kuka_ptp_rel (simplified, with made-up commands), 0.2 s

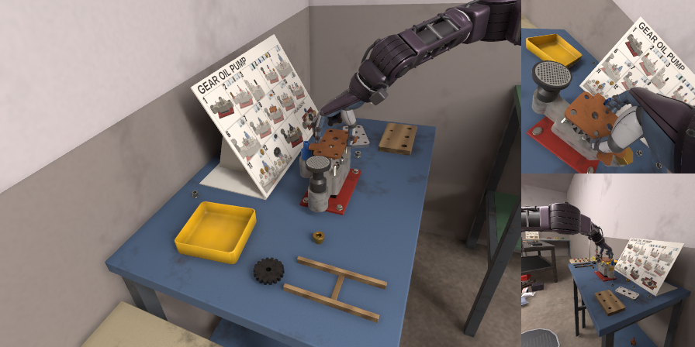R joints 93 59 -99 106 58 -63 65, 552 -241 129, 1 3 -100, 99 -14 0, 53, tips 12 8 105, 20 74 107, 5 73 105, -9 36 47, -18 35 43. Torso joints 679. Base. Camera 493 432 518, 27 -77 -57, -96 -27 -10

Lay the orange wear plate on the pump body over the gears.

PTP_REL {A1 -0.64, A2 -0.12, A3 -0.12, A4 -0.06, A5 -0.69, A6 0.41, A7 0.45}
GRIP(37.6)
